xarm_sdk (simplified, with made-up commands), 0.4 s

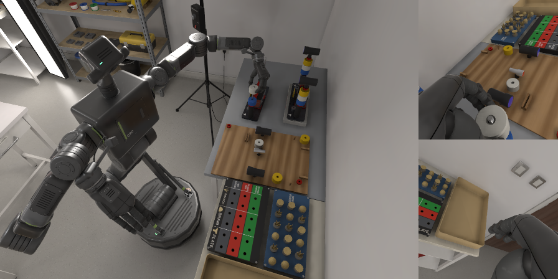R 381 -305 450, 0 0 -100, 100 0 0, 96, tips 15 -12 123, 21 106 124, 4 106 125, -13 107 122, -28 104 102. L 359 578 229, -14 -36 -92, -93 37 -1, 39, tips 16 -17 125, 23 -71 125, 6 -72 125, -10 -43 56, -22 -42 51. Base. Camera 743 -402 1126, -36 50 -79, 84 54 -5
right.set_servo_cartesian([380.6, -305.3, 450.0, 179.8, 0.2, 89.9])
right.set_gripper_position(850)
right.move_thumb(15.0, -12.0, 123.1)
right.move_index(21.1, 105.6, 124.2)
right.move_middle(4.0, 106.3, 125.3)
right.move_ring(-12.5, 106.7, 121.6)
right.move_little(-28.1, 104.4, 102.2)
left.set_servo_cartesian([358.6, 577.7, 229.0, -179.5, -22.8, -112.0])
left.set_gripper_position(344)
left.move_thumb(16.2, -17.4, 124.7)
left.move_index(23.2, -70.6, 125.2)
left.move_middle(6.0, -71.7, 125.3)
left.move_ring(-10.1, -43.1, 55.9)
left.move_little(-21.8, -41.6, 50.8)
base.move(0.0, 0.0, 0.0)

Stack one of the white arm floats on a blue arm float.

right.set_servo_cartesian([380.6, -305.2, 450.0, 179.8, 0.2, 89.9])
left.set_servo_cartesian([358.2, 577.6, 191.8, -179.5, -22.8, -112.0])
left.set_gripper_position(211)
left.move_thumb(17.6, -44.7, 118.4)
left.move_index(21.5, -56.9, 121.4)
left.move_middle(5.9, -58.9, 121.3)
left.move_ring(-10.2, -43.3, 55.8)
left.move_little(-21.5, -41.6, 50.7)
